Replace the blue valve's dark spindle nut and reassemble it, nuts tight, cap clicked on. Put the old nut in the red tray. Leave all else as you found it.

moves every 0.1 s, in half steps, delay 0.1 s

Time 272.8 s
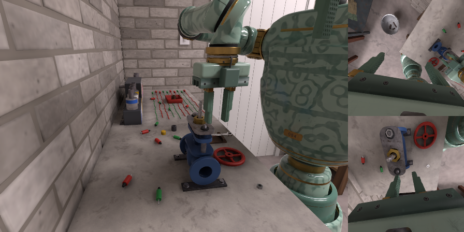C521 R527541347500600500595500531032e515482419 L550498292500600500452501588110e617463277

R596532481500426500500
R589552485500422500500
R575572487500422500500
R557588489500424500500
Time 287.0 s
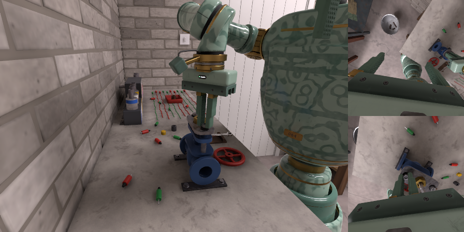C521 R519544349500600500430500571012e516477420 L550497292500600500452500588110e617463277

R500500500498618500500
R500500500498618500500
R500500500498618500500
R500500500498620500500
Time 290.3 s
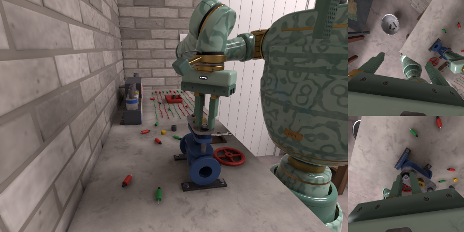C521 R518545349500600500417500556023e514508419 L550498292500600500452500588110e617463277

hold
R502498502500484500500
R500498502500440500500
R500498502500400500500
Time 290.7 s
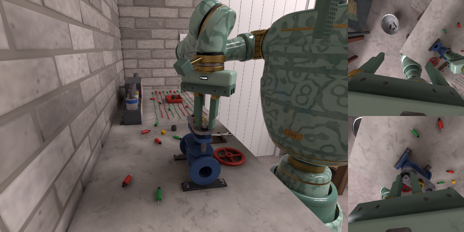C521 R518545349500600500408500539023e514506419 L550498292500600500452500588110e617463277

R502498502500384500500
R502498500500382500500
R502498500500382502500
R500498502500382502500
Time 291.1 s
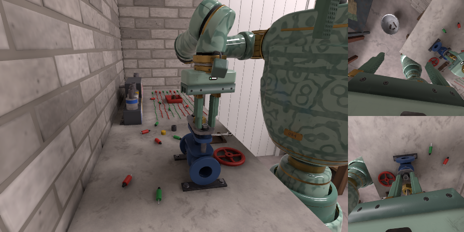C521 R519545349500600500412500453023e513500421 L550498292500600500452500588110e617463277

R500498502502382500500
R502498500502380500500
R502498500500380500500e500482500
R502498500500382500500
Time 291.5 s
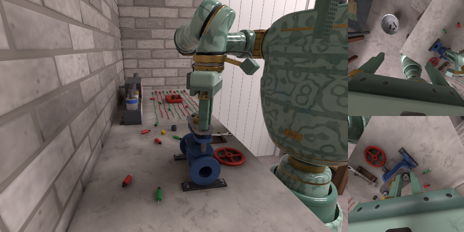C521 R519545349500600500482500402023e513494421 L550498292500600500452500588110e617463277

R500498500500382500500
R500498500500382500500
R502498502500382500500
R502498502500382500500
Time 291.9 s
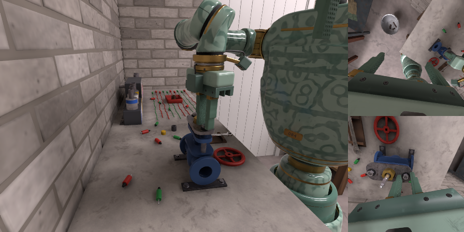C521 R519545349500600500556500417023e513490421 L550498292500600500452501588110e617463277

R500498500500380500500
R500500500500380500500
R502500500500382502500
R502498502500382502500
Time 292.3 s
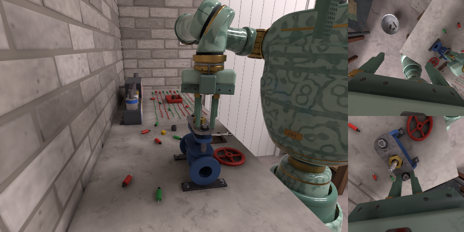C521 R519545349500600500600500493023e513486421 L550498292500600500452501588110e617463277

R500498502502382500500
R500498502502382500500
R500498500500380500500
R500498500500380500500e500496502
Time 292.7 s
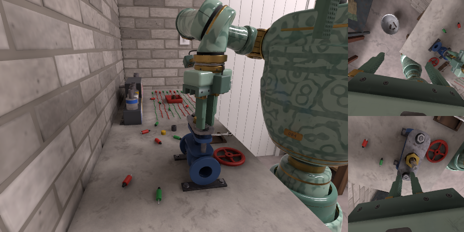C521 R519545349500600500568500573023e514482421 L550498292500600500452500588110e617463277

R502500502500382500500
R502500502502382500500
R500498502502380500500
R500498500500380500500
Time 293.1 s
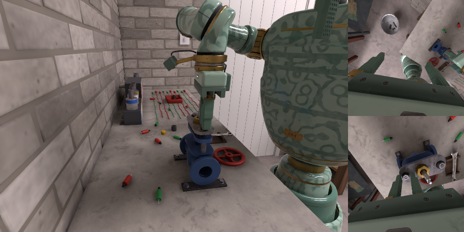C521 R519545349500600500485500599023e515480421 L550498292500600500452501588110e617463277

R500498500500382500500
R500500502502396500500
R502500502500440500500
R502498500
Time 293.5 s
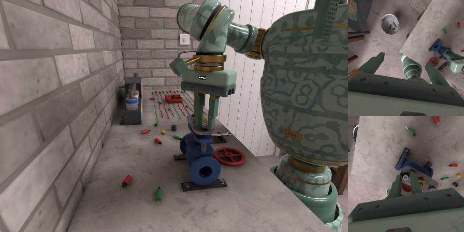C521 R519545349500600500418500557023e515477421 L550498292500600500452500588110e617463277

hold
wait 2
R500500500500500502477
hold
R502498502
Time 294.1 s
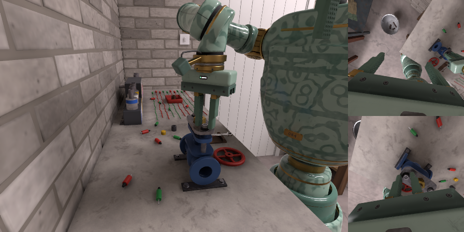C521 R519545349500600500417500556023e515477421 L550498292500600500452500588110e617463277

R502498502
hold
hold
R500500500500514500500
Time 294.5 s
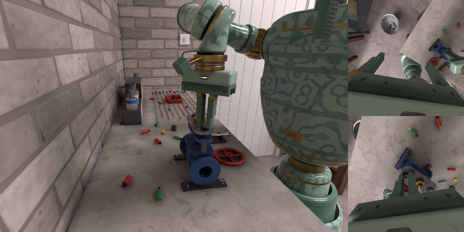C521 R519545349500600500417500556012e515477421 L550498292500600500452500588110e617463277

R500500500500556500500
R500500500500594500500
R500500500500610498500
R500500500498614498500
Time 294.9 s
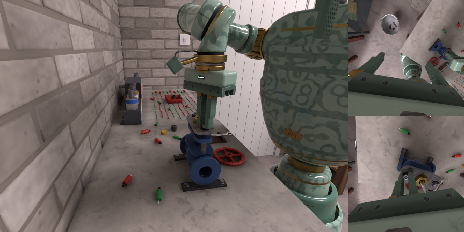C521 R519545349499600500444500583012e515478421 L550498292500600500452500588110e617463277

R500500500498614500500
R500500500498612500500
R500500500498612500500e494520503
R500500500498614500500
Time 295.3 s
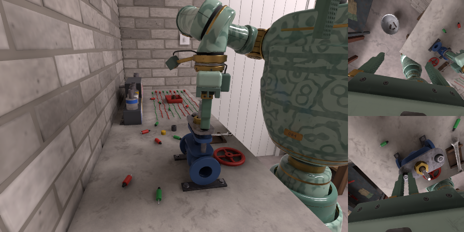C521 R519545349500600500526500597012e515480421 L550498292500600500452500588110e617463277

R500500500498614500500
R500500500498612500500
R500500500498612500500
R500500500498614500500
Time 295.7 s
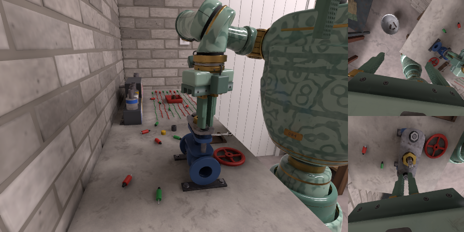C521 R519545349500600500590500544012e514483421 L550498292500600500452500588110e617463277

R500500500498614500500
R500500500498612500500
R500500500498612500500e496524501
R500500500498612500500
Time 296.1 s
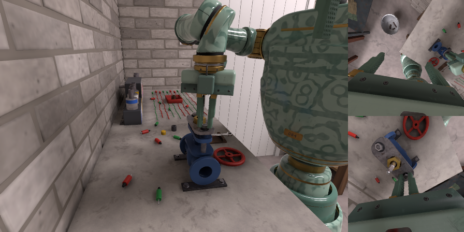C521 R519545349500600500592500461012e513486421 L550498292500600500452500588110e617463277

R500500500498612500500
R500500500498614500500
R500500500498614500500
R500500500498612500500
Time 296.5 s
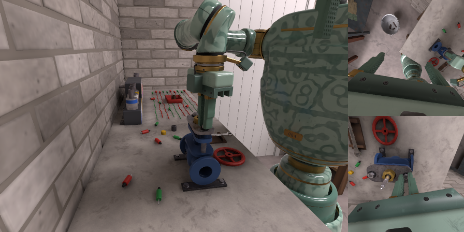C521 R519545349500600500531500405012e513491421 L550498292500600500452500588110e617463277

R500500500498612500500e500528498
R500500500498612500500
R500500500498612500500
R500500500498612500500
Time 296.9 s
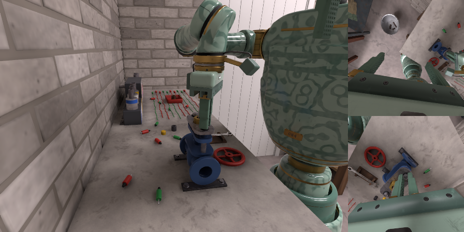C521 R519545349500600500449500414012e513496421 L550498292500600500452500588110e617463277

R500500500498614500500
R500500500498614500500
R500500500498612500500
R500500500498610500500e505534495
